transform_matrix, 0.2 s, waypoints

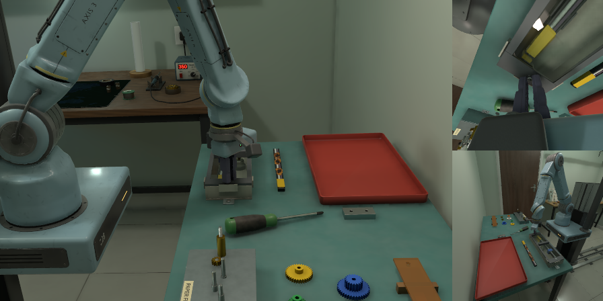R 423 103 54, 0 -1 -100, 63 78 -1, 7. Base. Camera 481 -853 498, -6 93 -37, 100 4 -5
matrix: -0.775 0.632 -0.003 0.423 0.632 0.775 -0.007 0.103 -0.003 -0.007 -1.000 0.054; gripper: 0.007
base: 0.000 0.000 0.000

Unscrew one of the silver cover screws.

matrix: -0.986 0.169 0.001 0.426 0.169 0.986 0.000 0.104 -0.001 0.000 -1.000 0.055; gripper: 0.000
